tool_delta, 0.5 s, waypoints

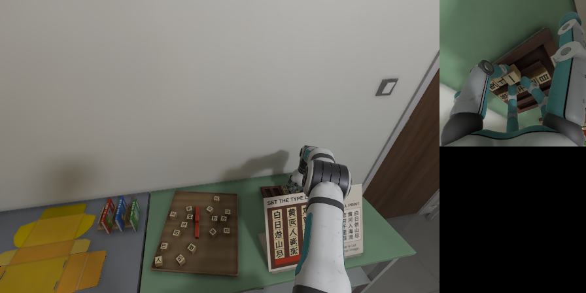R 401 815 725, 0 100 0, -99 0 -11, 28, tips 0 -22 146, 102 -33 138, 13 18 146, -13 17 147, -107 -34 135. Base. Camera 876, 0 58 81, 100 0 0

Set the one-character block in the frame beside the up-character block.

R500500503500500500496t500502499i500500500m499499500r501499499l500500500 B500500500
